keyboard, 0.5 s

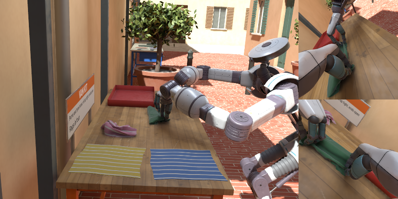R 109 586 1980, -10 99 -2, -97 -10 -21, 2, tips 21 46 153, 30 70 154, 6 67 155. L 128 589 1777, -1 100 3, 17 3 -99, 0, tips 22 -52 151, 29 -71 154, 6 -70 153. Base. Camera 1459, 1 26 97, 100 -4 0

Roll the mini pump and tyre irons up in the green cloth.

R> x2 thumb 1 16 -5 index 0 -10 -4 middle 0 -5 -3 L> thumb 0 -1 0 index 0 1 0 middle 0 3 0
